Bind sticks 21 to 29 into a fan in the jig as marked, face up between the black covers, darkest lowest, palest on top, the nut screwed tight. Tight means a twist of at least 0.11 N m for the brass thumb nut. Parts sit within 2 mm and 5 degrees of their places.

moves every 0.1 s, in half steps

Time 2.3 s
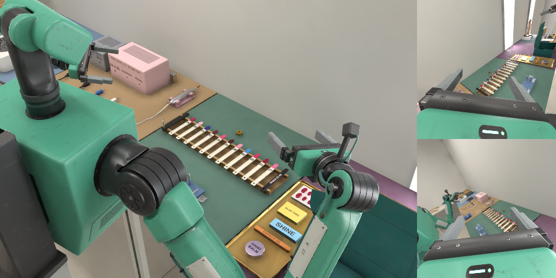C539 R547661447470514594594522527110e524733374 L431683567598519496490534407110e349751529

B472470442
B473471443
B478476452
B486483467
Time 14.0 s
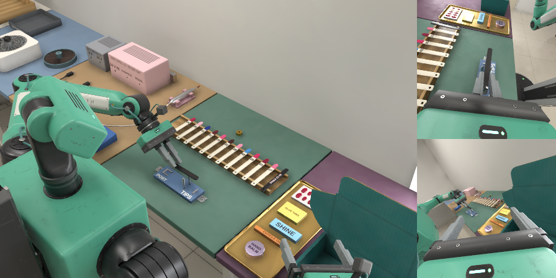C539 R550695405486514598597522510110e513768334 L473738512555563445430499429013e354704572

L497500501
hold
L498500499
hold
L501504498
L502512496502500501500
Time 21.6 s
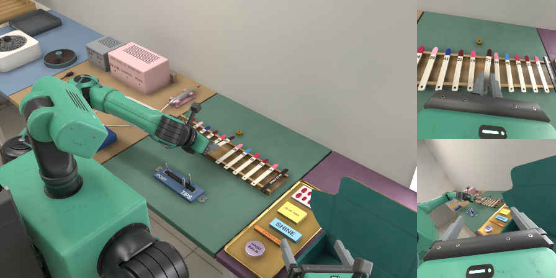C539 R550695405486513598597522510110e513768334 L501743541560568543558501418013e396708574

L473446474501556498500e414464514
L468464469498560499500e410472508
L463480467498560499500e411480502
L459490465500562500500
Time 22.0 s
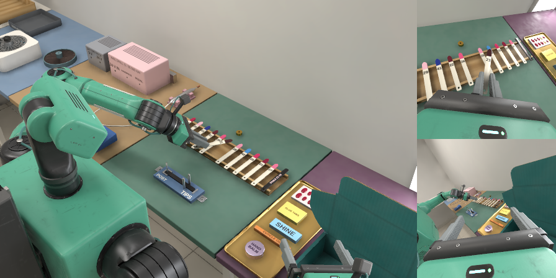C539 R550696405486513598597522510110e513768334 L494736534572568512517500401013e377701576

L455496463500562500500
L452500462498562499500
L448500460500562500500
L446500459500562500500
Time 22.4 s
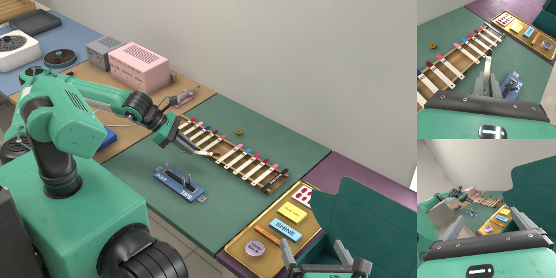C539 R550695405486513598597522510110e513768334 L484736526570568479471500404013e361699574

L442500459499560502500
L439504460499558502500e471500491
L443508462499554502500
L456512470499542502500
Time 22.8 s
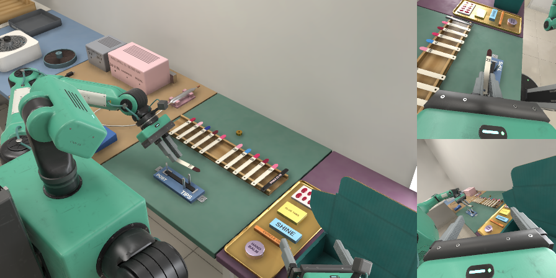C539 R550695405486514598597522510110e513768334 L472737518556568452436499424013e353699572

L471516482499526502500
L486514491500512500500
L495508497
hold
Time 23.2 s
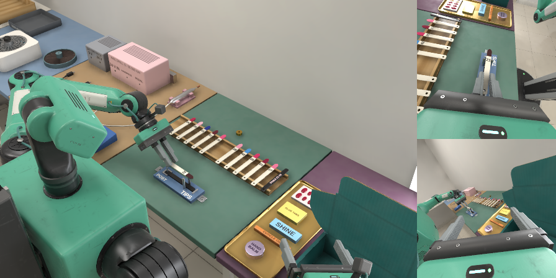C539 R550695405486514598597522510110e513768334 L469739516552568447429499429013e352701572

hold
hold
L498502499
L498504499
L498510499
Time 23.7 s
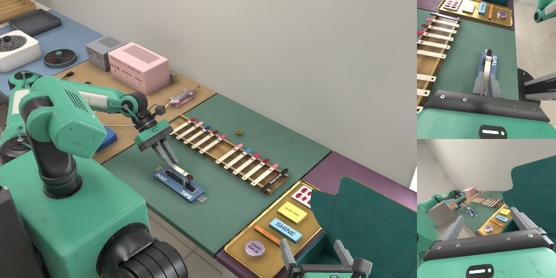C539 R550695405486514598597522510110e513768334 L469740516552568448429499429013e352701572

L498512499
L498508499
hold
hold
hold
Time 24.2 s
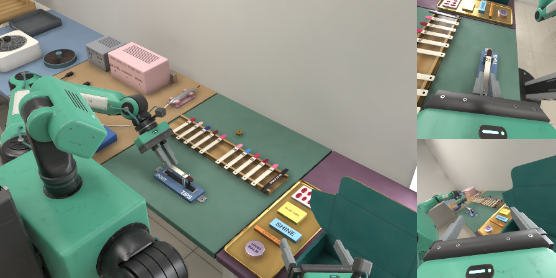C539 R550695405486514598597522510110e513768334 L469742516552568448429499429013e352702572

L498506499
L498514499
L498522499
L498528499
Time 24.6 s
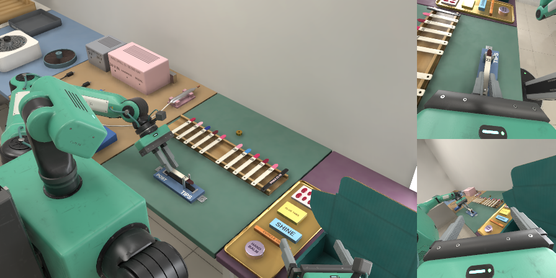C539 R550695405486514598597522510110e513768334 L469746516552568448429499429013e352703572

L498528499
L498524499
L498516499
L500506500500500500517
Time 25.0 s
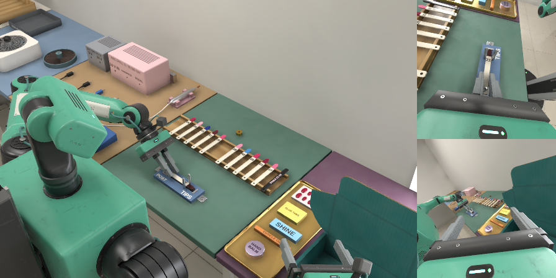C539 R550695405486514598597522510110e513768334 L469751516552568447429499429013e352706572

hold
hold
hold
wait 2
L498490499
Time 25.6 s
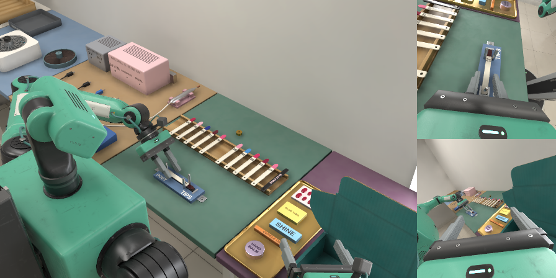C539 R550695405486514598597522510110e513768334 L470751516551568447429499429030e352706572

L496478498
L498464499
L500452500500498500500e501474503
L504448506500486500500e493472501
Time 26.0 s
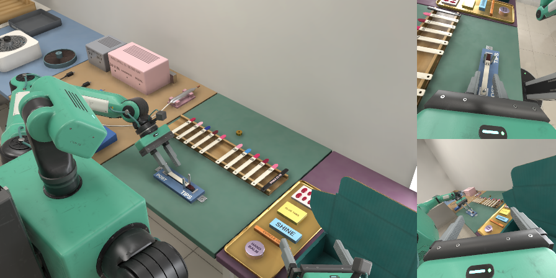C539 R550695405486514598597522510110e513768334 L470744516552568448430498429030e352702572

L509452513500472500500e485476499
L515466525500458500500
L519480534500446500500
L523492540501440498500
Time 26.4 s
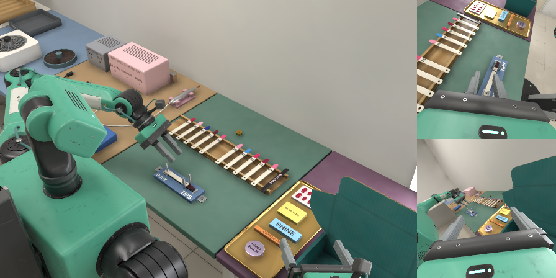C539 R550695405486514598597522510110e513768334 L473736521565568466454499411030e350698571

L523496544501440498500
L526498548500438500500
L526498552500438500500
L527498555500438500500
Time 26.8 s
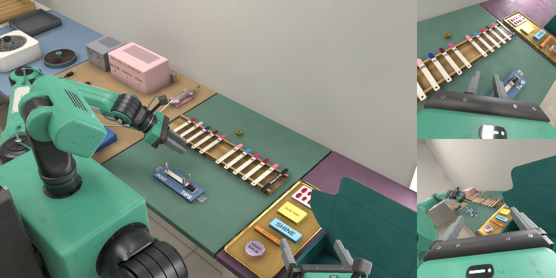C539 R550695405486514598597522510110e513768334 L479736532573568498498500400030e355698573

L527498559500438500500e558504514
L528504562500438500500
L529510565500438500500
L528520567500440500500
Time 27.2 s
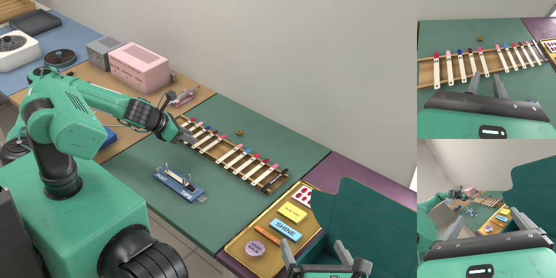C539 R550695405486514598597522510110e514768334 L485737545566568531543500409030e369700575

L525532563500444500500
L520530547500458500500
L510520529500474500500
L502508514500486500500
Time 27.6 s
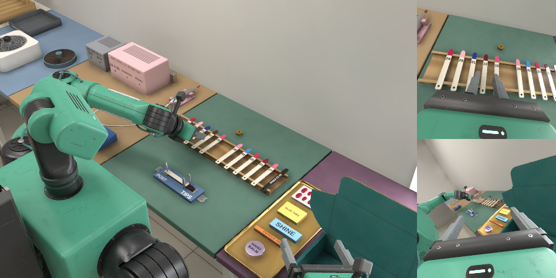C539 R550696405486514598597522510110e514768334 L490743556553568550569500427030e380705576

hold
hold
hold
L498506499
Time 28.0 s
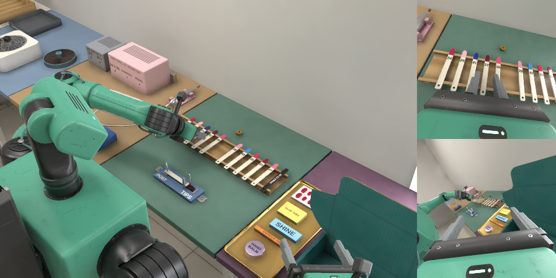C539 R550696405486514598597522510110e514768334 L490743556552568551570500429030e381705576

L498514499e500498500
L497524501e501506498
L497530501
L496528498
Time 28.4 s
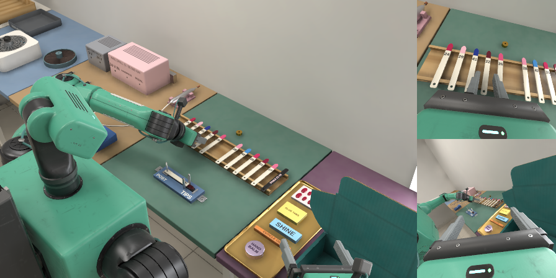C539 R550696405486514598597522510110e513768334 L490749556552568551570500429030e381707575

L496516498500500500479
L496508498
L498502499
hold
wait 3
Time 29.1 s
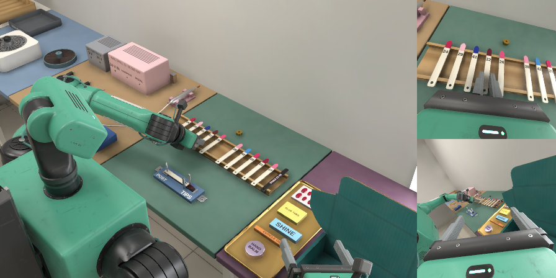C539 R550696405486514598597522510110e513768334 L490751556552568551570500429013e381708575

L498492499500502500500
L496482498500504500500
L495464491500516500500
L493448481501530498500
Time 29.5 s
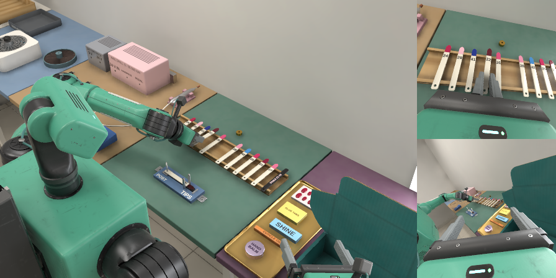C539 R550696405486513598597522510110e513768334 L490746555556569546564500423013e379706575

L491442473501544498500e445464500
L488448465500556500500e435460498
L484464459500560500500e429470495
L480480453500562500500
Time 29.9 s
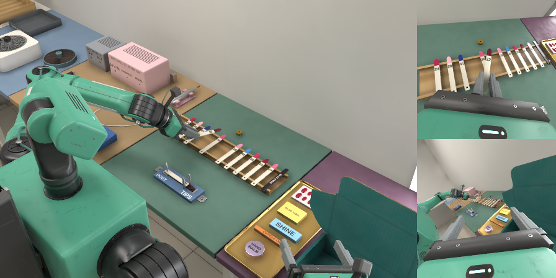C539 R550695405486513598597522510110e513768334 L487737547570568520528500404013e366699575

L477490451498562499500
L472498447498562499500
L469500443500562500500
L467500440500562500500
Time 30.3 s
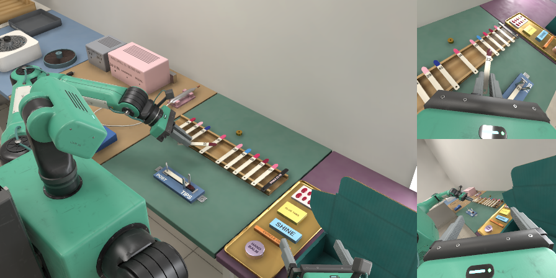C539 R550695405486514598597522510110e513768334 L481736535572568487482500402013e354697573

L464500436499562502500
Re500498500 L460502435499562502500e490500498
L458504436499560502500e496506500
L459508438500554500500e502512501
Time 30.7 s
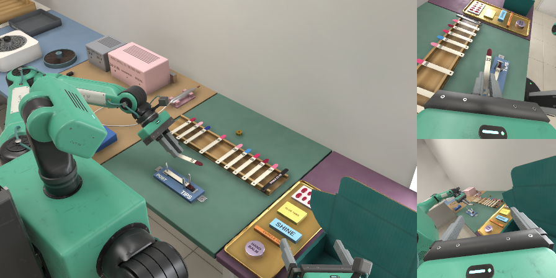C539 R550695405486514598597522510110e513768334 L473736521558569457441499419013e351698572

L469514454500540500500e508514502
L481516471499526502500e507512503
L489514486e508504502
L495508496500504500500e502502501
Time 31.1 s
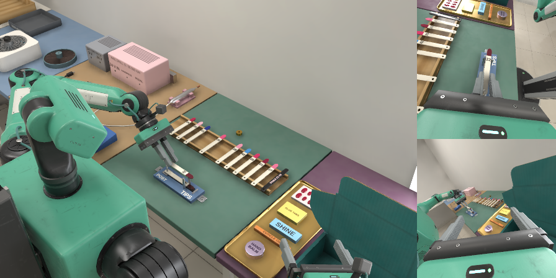C539 R550696405486514598597522510110e513768334 L469740516550569447429498430013e353699572

L498502499
L498500499
hold
hold
L498500499
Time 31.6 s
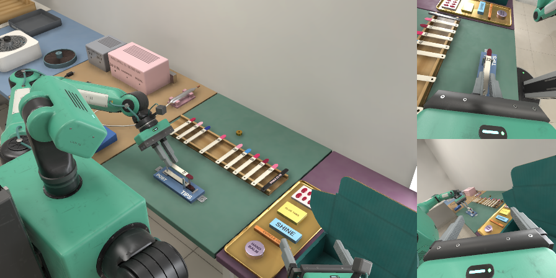C539 R550695405486514598597522510110e513768334 L469740516550568447429498430013e353700572

L497504501
L497510501
L498512499
hold
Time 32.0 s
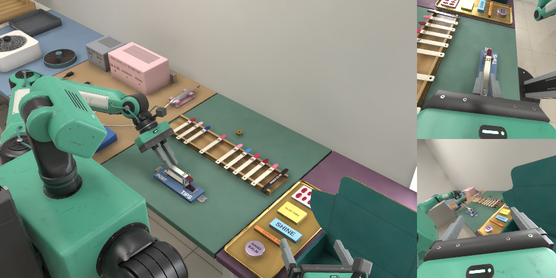C539 R550695405486514598597522510110e513768334 L469742516550568447429498430013e352701572

L498502499
hold
hold
L498504499
L498512499
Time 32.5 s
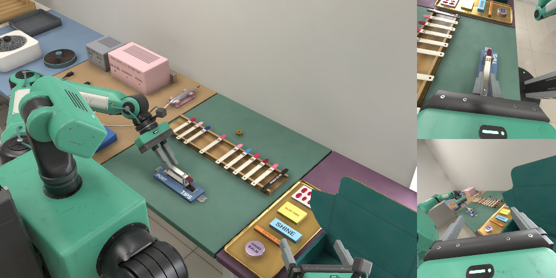C539 R550695405486514598597522510110e513768334 L469743516550568447429498430013e352701572

L500520500
L500526500
L498526499
L498522499
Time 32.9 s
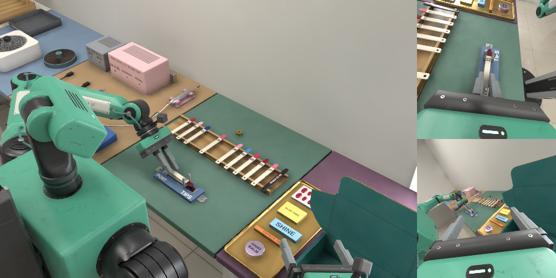C539 R550695405486514598597522510110e513768334 L469748516550568447429498430013e353703572

L498514499
L497506501500500500517
hold
hold
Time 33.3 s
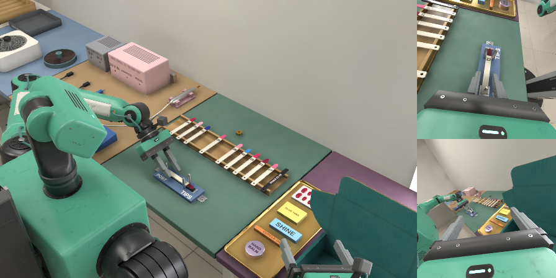C539 R550695405486514598597522510110e513768334 L469750516550568447429498430030e353704572

hold
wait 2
L498488499
L499478497
L501462498500498500500
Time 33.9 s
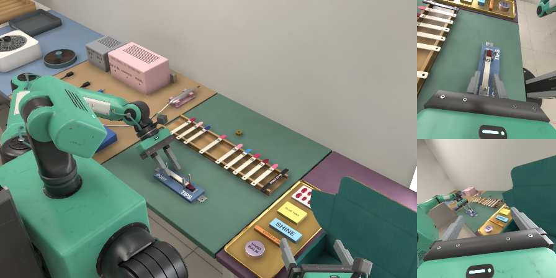C539 R550695405486514598597522510110e513768334 L469748516550568447429498430030e353703572

L503450499500494500500
L511450501500482500500
L522456500501468498500
L537470502501454498500e522470506
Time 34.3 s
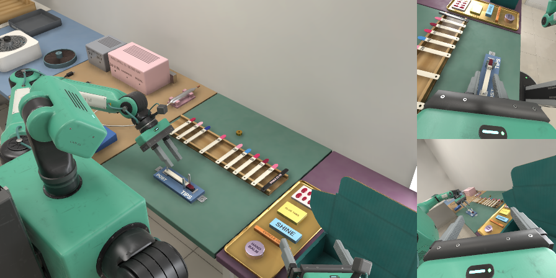C539 R550695405486514598597522510110e513768334 L472738516557569455439499421030e353699572

L547484503499444497500e539478512
Re502500501 L556492502499440497500e562502514
Re497500501 L564496501499436497500e588518515
L572498503499434497500
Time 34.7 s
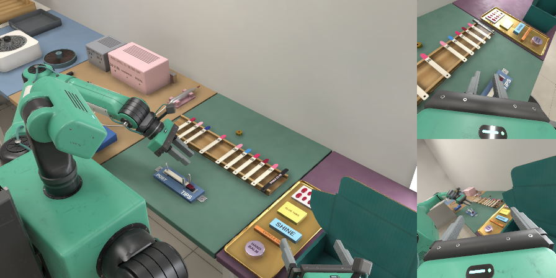C539 R550695405487514598597522510110e513768334 L485736517571568483478499402030e366698575

L579496502499436497500
L585498503499436497500
L592498502501434498500
L594506498501436498500e674514461
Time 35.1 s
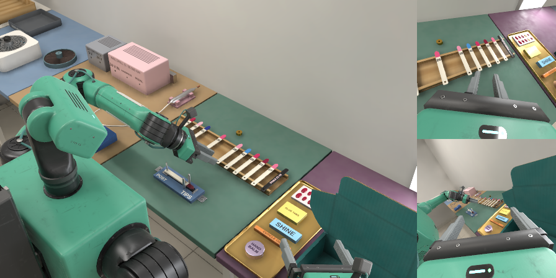C539 R550695405486514598597522510110e513768334 L503736517572567518525499403030e399703574

L595514496501440498500e663514447
L588524497503446499500e641518441
L580532496502452501500e620520438
L561528498502462501500
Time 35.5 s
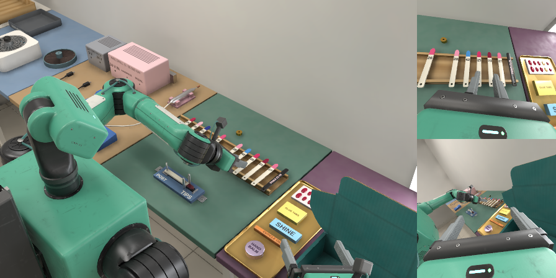C539 R550696405486514598597522510110e513768334 L523741517560566546561500421030e430706562

L538518498500476500500
L515510501500488500500
hold
hold
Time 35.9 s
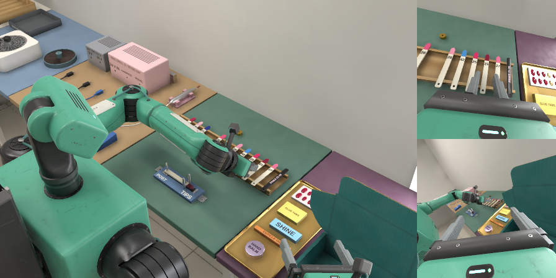C539 R550695405486514598597522510110e513768334 L529743516554565553570500429030e437708557

hold
L497506501
L499514502
L500522504
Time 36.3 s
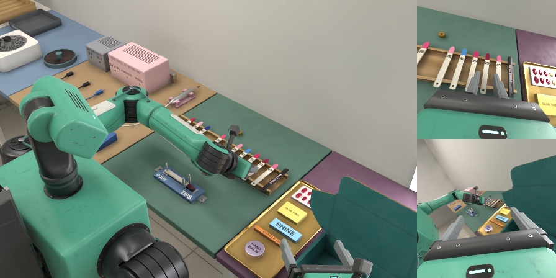C539 R550696405486513598597522510110e513768334 L529746517554565553570500429030e437709557

L500528504
L499526502
L499518502500500500479
L500508500
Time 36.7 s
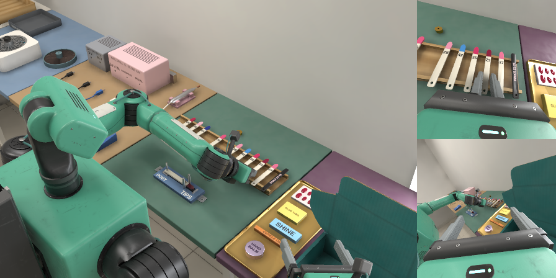C539 R550696405486513598597522510110e513768334 L530751517554565553570500429014e437712556

L498502499
hold
hold
L496494500500502500496
L494482499500506500504
